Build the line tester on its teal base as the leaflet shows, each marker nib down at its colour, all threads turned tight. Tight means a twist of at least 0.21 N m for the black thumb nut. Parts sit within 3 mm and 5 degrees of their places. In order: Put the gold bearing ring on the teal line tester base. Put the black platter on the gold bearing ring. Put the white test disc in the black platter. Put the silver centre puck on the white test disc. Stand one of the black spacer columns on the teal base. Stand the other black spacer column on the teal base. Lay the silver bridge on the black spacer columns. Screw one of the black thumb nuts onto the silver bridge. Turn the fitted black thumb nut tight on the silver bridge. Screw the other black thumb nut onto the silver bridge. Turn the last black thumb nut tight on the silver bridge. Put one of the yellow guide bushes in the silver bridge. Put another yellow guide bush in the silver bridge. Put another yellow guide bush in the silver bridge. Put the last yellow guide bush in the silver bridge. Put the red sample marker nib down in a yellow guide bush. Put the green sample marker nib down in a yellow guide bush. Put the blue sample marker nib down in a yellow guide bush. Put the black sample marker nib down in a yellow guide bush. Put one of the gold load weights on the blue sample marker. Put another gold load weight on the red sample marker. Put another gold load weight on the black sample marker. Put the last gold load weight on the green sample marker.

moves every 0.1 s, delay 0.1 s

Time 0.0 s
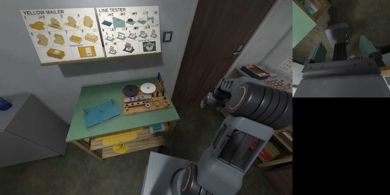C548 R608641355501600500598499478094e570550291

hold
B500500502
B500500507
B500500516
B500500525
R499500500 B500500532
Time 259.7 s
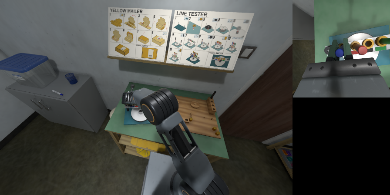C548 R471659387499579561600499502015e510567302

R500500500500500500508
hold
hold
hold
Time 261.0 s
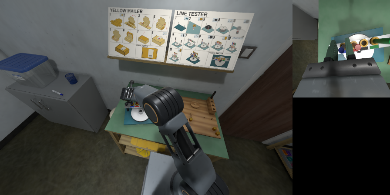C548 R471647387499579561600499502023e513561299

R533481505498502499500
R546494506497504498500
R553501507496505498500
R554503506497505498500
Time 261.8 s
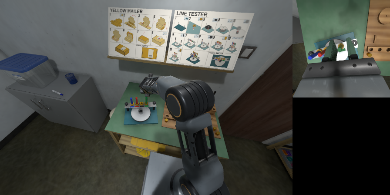C548 R507639391507584554600496493030e529553297

R554504507497503500500
R554504507497503500500
R554504507498502501500
R554504507499502502500
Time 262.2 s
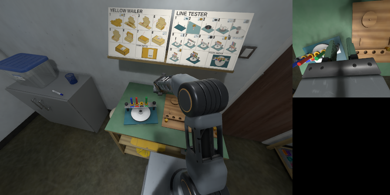C548 R530641394509586550599496489030e538552299

R554504507499501502500
R554504507499501501500
R555503507500501501500
R554503507500500502500
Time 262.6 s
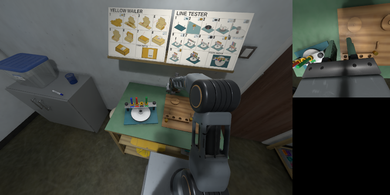C548 R553643397508587549599498487030e548554301

R553504507501500502500
R554503508502500501500
R554503508503500501500
R553503508503499501500
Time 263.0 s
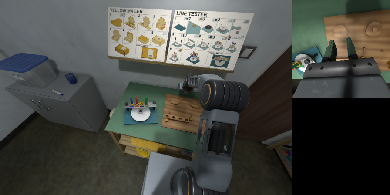C548 R576644400506587550599501487030e558557304

R554504508503499501500
R554503508504499501500
R554503508505499501500
R554503508506499500500
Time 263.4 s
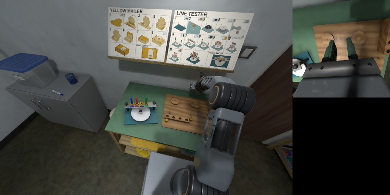C548 R598645403504584554599503488030e569563307

R554503508507499499500
R554503508507499499500
R554503509507499498500
R554503509508499497500
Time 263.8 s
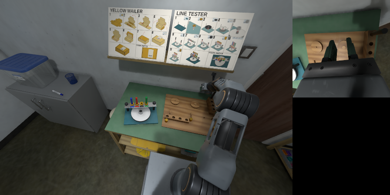C548 R621647406503579561599504490030e581573309

R552502508508500497500
R549502507507500497500
R537502506506499497500
R523502504504500498500
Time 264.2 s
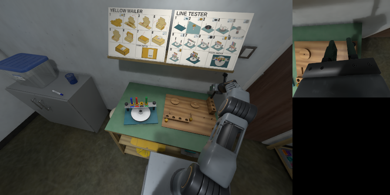C548 R643648410505572569600501491030e592588310

R510500502502500499500
hold
hold
R500500500
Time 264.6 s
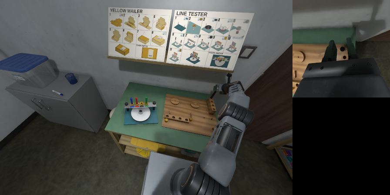C548 R650648411506570571600500492030e595595311

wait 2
R500505500
R500510500
R500517500
R500520500
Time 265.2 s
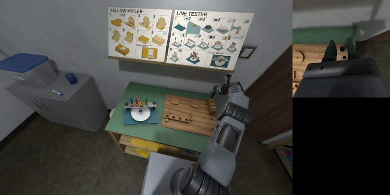C548 R650650411506570571600500492030e595596311

R500520499
R500518499
R500517500
R500518500
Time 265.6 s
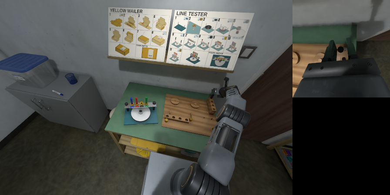C548 R650658410506570571600500492030e595600311

R500514500
R500510500
hold
hold
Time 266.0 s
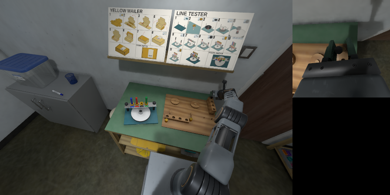C548 R650664410506570571600500492030e596604312

hold
R499500500500500500477
hold
R500500500
hold
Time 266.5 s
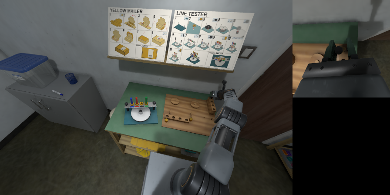C548 R649665410506570571600500492030e596604312

hold
hold
hold
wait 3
R500495500
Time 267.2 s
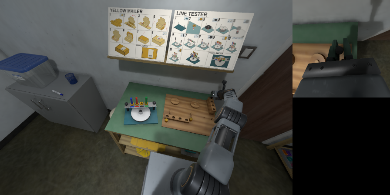C548 R650665410506570571600500492015e596604312

R500489500
R500478500
R500471500
R500469499
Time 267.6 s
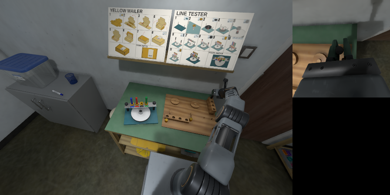C548 R650658410506570571600500492015e595601312

R499472498
R497479494
R493485489499500500500
R483490486497501501500
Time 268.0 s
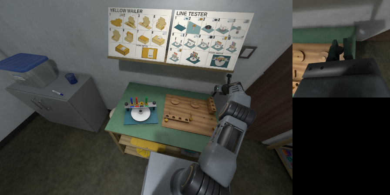C548 R649648409506570571600500492015e594592310

R471492486495501502500
R457492488493501503500
R449491491491501503500
R446489492490501503500
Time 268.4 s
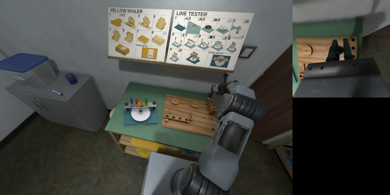C548 R635644403505575566600502490015e588577307

R446489493491501502500
R446489493492502501500
R446489493492502500500
R445488493493502499500
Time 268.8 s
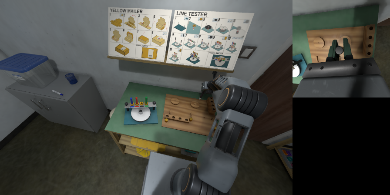C548 R612640400505583556599503487015e576564305

R446488493494502498500
R447488494496502498500
R447488494497502498500
R447488494498502497500
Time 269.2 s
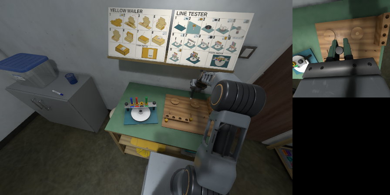C548 R590635398509586550599499484015e564555301

R447488494498502497500
R447488494499502497500
R447488494501502497500
R447488495502501497500
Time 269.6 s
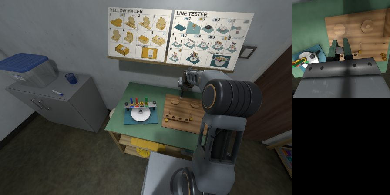C548 R567630395514586548598494482015e553550296

R447488495503500498500
R447488495504500498500
R447487495504500499500
R446488495505499499500
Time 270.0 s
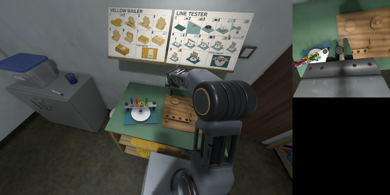C548 R545624393518583553598491481015e544547291

R446487496506498500500
R446487495506498500500
R446487495506498501500
R446488496507497502500
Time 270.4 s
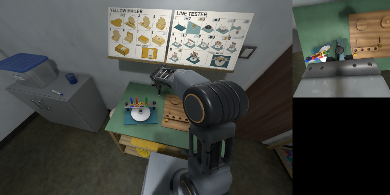C548 R522619391517579560598492483015e537545288

R446488496507496503500
R448489496507495503500
R452493496507496503500
R464505497505497502500
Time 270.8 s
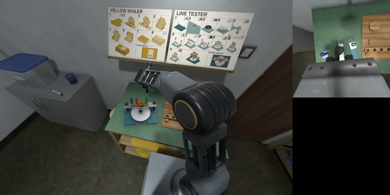C548 R499614389510572568599497488015e530546286

R478518498503498502500
R490529499
R497535500
R500537500
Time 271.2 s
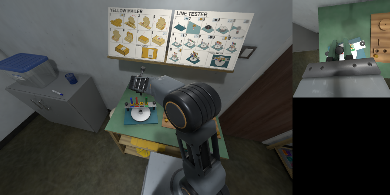C548 R490622388507570571599500490015e525548288

R501535500
R501526500
R501517500
R501508499
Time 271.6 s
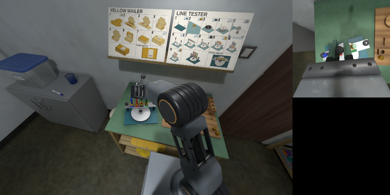C548 R491635389507570571599500490015e523552293

hold
hold
hold
hold
R500502499503500499500
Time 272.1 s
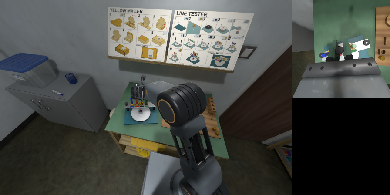C548 R491637388507570571599500490015e522553293

R500505497504500499500
R500511497504500499500
R500515498
R500518500
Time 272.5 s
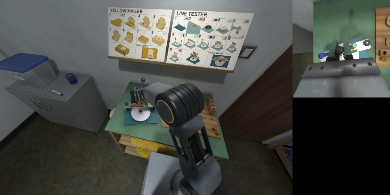C548 R491640388508567574599499490015e521553294

R500519500
R500523500
R500527500
R500525500
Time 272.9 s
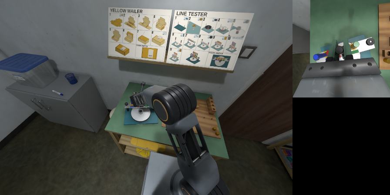C548 R491649388508566574599499490015e519557297

R500519500
R500514499
R500509500
R500505500
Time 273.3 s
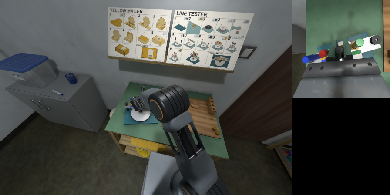C548 R490657387508567574599499490015e517561301

R501502500
hold
R500501500
hold
hold
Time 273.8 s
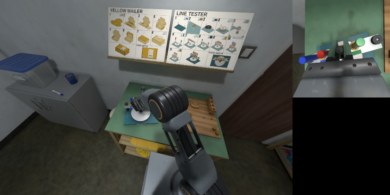C548 R491658388508567574599499490015e516562302

R500500500500500500510
R500500500500500500508
hold
hold
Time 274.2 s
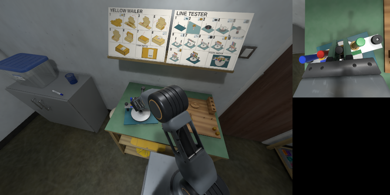C548 R491658387508566574599499490015e516562302

hold
hold
hold
hold
R500492500
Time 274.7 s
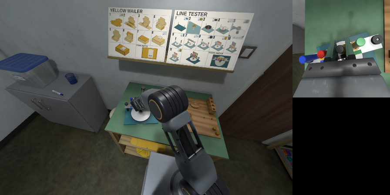C548 R491658387508567574599499490023e516562302

R500483500
R500468500
R502459499500500500516
R508459497499501499500
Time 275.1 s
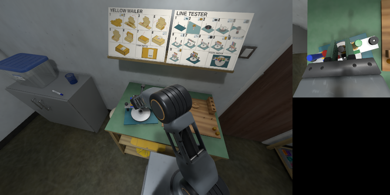C548 R491651387508566574599499490023e518559299

R517469494497502496500
R531487491494504492500
R543503487492505489500
R550513484490506488500
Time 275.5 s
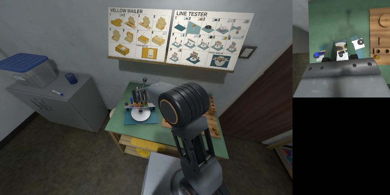C548 R498638385514569571599493487034e524551292

R552515483490506488500
R552516482489505490500
R552516482487505491500
R552516482486504492500
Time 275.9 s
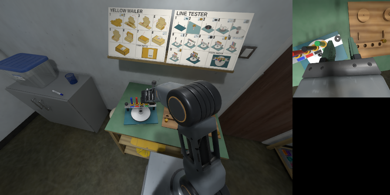C548 R519644378531575559595475482039e529549292

R551516482486504493500
R551516482486503495500
R550516482486503497500
R550516482486502498500
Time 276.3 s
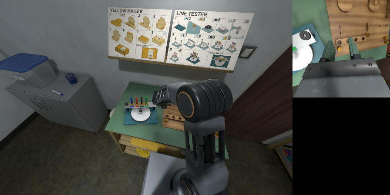C548 R541651370541581541591462484039e536549294

R550516482486502499500
R550515482486501501500
R549515482486501503500
R549515482487500504500
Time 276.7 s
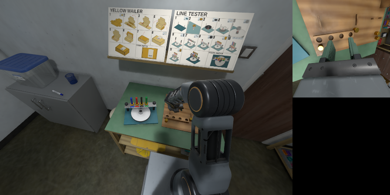C548 R562658363542588523591459490039e544550296

R548516483488499505500
R548516483490498506500
R548515483491498507500
R548515484492498509500
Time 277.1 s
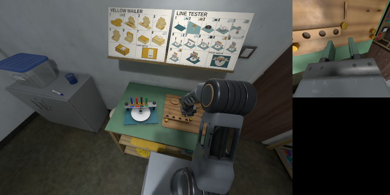C548 R583664355535593507593465497039e555552299

R548515484493498510500
R548515484494497510500
R547515484496496510500
R547515485498496510500
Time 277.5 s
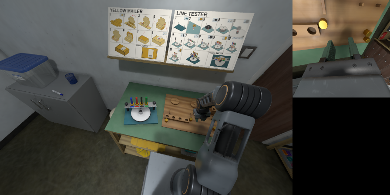C548 R603671348522598498598478503039e569557300

R547515485500496510500
R546514486501495510500
R543513487502495509500
R532510490502497507500
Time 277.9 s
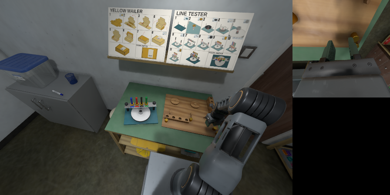C548 R623677342507600498599493509039e584564299

R520507494501498504500
R510503498
R503501499
hold
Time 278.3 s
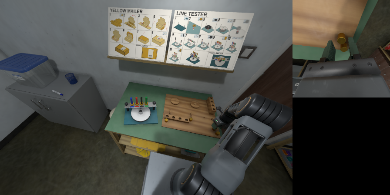C548 R633680339500600500599500512039e592569297

hold
hold
R499504500
R499509500
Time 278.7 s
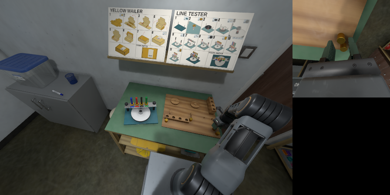C548 R633680339500600500599500512039e592569297

R499515500
R500517500
R500515500
R500510500
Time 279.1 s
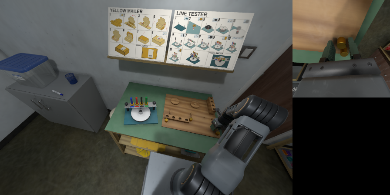C548 R633687339500600500599500512039e593572299

R500505500
R500502500
hold
R500500500500500500497
hold
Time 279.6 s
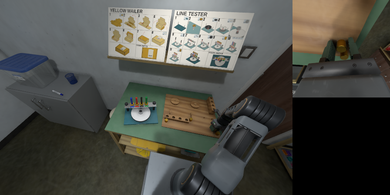C548 R633689339500600500599500512039e594574300

hold
R500500500500500500497
hold
R500500500500500500497
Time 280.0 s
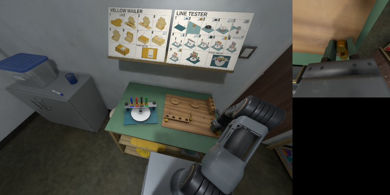C548 R633689339500600500599500512033e594574300

hold
R500500500500500500497
hold
R500500500500500500497
